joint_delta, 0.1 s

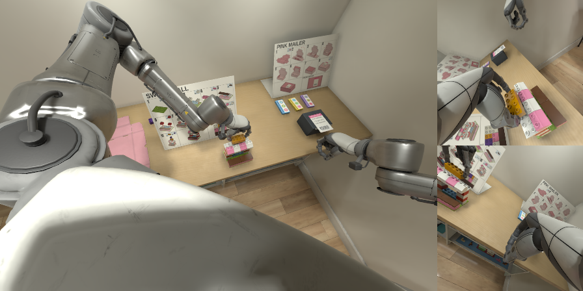R joints 73 77 -114 124 13 -23 75, 532 -253 163, 0 0 -100, 78 63 0, 0, tips 19 46 122, 19 59 123, 7 47 73, -11 45 66. L joints 75 56 -117 128 6 -38 85, 479 91 140, 0 0 -100, -66 75 1, 38, tips 13 -14 134, 17 -87 136, 7 -49 68, -11 -47 60. Torso joints 820. Base. Head 24 61. Camera 115 26 720, 44 20 -88, 41 -91 0

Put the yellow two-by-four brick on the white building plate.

Rt500501499i501499500r500500501 L481498511489490492512485t504469494i502529494m500501501r500501500 B500500500 E500500
